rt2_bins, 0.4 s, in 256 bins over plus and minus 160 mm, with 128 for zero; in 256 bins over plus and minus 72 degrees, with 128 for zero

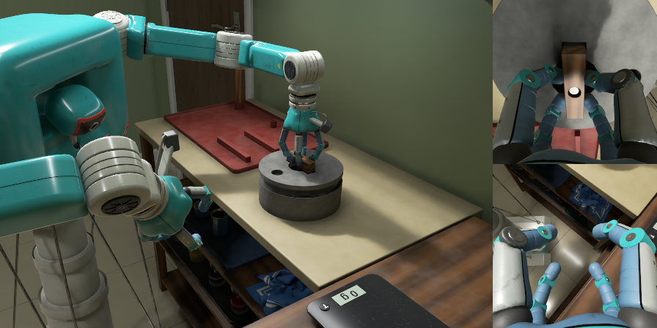R 451 -244 961, 3 71 -70, 69 -53 -50, 53, tips 0 -33 123, 34 0 123, 0 33 123, -33 0 123. L 560 192 877, 1 0 -100, 0 -100 0, 26, tips 0 19 122, 21 0 122, 0 -20 122, -20 0 122. Base. Camera 706 -782 1342, -25 86 -44, 96 27 -2

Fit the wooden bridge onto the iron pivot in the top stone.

0 128 128 128 128 128 128 147 128 128 128 128 128 128 128 128 128 128 128 128 128 128 117 128 128 128 232 128 128 128 128 128 128 128 128 128 128 128 128 128 128 128
